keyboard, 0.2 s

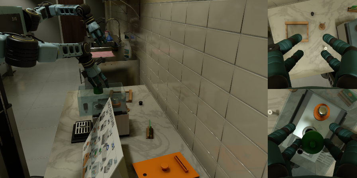R -181 384 997, 30 92 26, 65 1 -76, 61, tips 19 -39 131, 19 39 131, -19 31 134, -19 -30 134. L -206 211 1332, 47 88 -1, -1 0 -100, 37, tips 19 27 131, 19 -27 131, -19 -26 131, -19 26 131. Base. Camera 1423, 0 38 93, 100 1 0

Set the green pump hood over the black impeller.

R> f30 w5 L> x1
